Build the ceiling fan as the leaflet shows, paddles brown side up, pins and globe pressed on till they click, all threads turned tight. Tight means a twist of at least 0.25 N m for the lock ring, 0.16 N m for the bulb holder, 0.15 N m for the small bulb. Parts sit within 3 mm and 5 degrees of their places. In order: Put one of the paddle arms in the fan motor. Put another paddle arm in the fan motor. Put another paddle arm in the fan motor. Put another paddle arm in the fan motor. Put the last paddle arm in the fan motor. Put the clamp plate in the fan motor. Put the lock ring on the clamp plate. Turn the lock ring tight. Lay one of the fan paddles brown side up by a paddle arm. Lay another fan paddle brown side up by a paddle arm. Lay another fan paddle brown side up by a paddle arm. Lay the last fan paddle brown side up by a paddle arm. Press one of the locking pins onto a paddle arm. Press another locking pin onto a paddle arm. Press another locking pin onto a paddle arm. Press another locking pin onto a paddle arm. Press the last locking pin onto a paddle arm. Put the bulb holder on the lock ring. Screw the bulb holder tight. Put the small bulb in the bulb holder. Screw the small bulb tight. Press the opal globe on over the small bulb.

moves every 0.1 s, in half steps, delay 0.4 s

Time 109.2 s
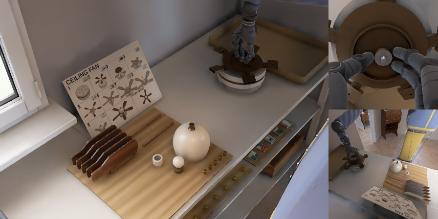C542 R586766640498600503455496589036t500470677i515528678m485528678e666657566

R500496498500408500500
R498496498500408500500e476488504
R500496498500406500500
R500494498500408500500
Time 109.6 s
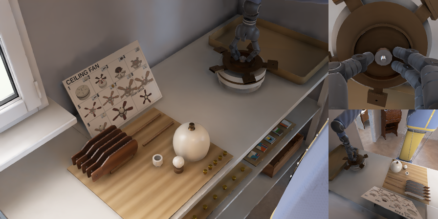C542 R586766640496600501408496538036t500470677i515528678m485528678e666654567

R502496500502408500500
R500496498502406500500
R498496498500406500500e468488505
R498496498500404500500
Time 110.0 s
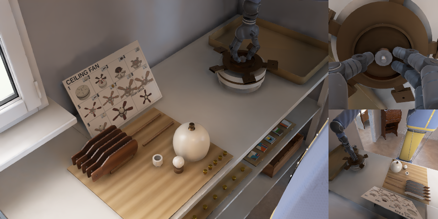C542 R586766640496600498403496478036t500470677i515528678m485528678e663651568

R498494496500402500500
R500496496500404500500
R500496496500404500500e470486505
R500496496502404500500
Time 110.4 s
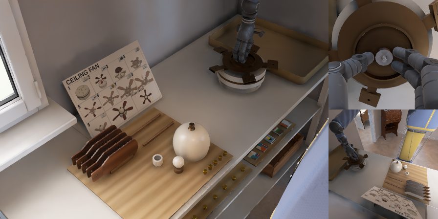C542 R586766641498600496448496415036t500470677i515528678m485528678e660648569

R498494496502404500500
R497496494500402500500
R497496494500398500500e478484504
R499498494500398500500
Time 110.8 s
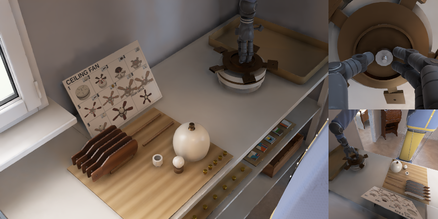C542 R585766641501600496520495402036t500470677i515528678m485528678e656644569

R500496496500398502500
R502496496500398500500
R502494496502400500500
R501496494500400500500e488476501
